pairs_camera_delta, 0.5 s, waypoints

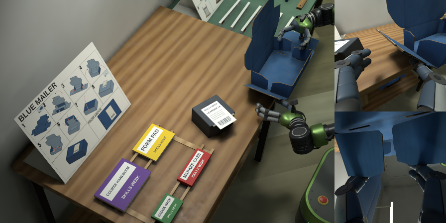R 514 -287 2019, -53 71 -46, 84 36 -41, 79, tips 0 -49 146, 12 46 147, -12 49 147. L 383 -25 1826, -58 -46 68, 82 -28 51, 86, tips 0 52 145, 12 -50 147, -12 -50 147. Base. Camera 1444, 0 -65 -76

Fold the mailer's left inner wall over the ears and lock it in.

R: position x=-2 y=+8 z=+1 rotation rx=+0.1 ry=+0.5 rz=-0.1 grip=-42 thumb thumb_x=+0 thumb_y=+23 thumb_z=+0 index index_x=+0 index_y=-21 index_z=+0 middle middle_x=+0 middle_y=-23 middle_z=+0 | L: position x=+4 y=-14 z=-4 rotation rx=-2.3 ry=+2.1 rz=-3.4 grip=+1 thumb thumb_x=+0 thumb_y=+0 thumb_z=+0 index index_x=+0 index_y=+0 index_z=+0 middle middle_x=+0 middle_y=+0 middle_z=-1 | base forward=+0 left=+0 turn_left=+0.0
